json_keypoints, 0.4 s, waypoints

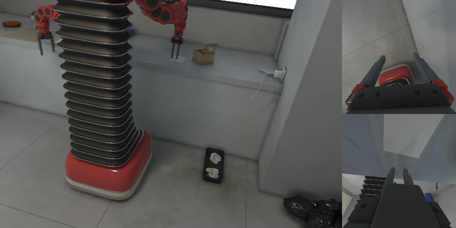R 547 -239 681, -39 -1 -92, 3 -100 0, 24. L 291 617 650, 1 0 -100, 95 -31 1, 80. Camera -1217 -635 1290, 84 18 -52, 26 -96 9
{"right": {"points": [594.2, -238.1, 791.5, 546.7, -217.1, 681.1, 547.8, -261.0, 681.0]}, "left": {"points": [290.5, 616.9, 770.1, 338.8, 601.5, 650.4, 243.9, 632.9, 649.8]}}

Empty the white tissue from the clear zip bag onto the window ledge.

{"right": {"points": [594.6, -237.2, 768.6, 547.0, -217.6, 658.2, 548.3, -259.3, 658.1]}, "left": {"points": [290.6, 617.1, 769.9, 338.9, 601.6, 650.2, 244.0, 633.1, 649.6]}}
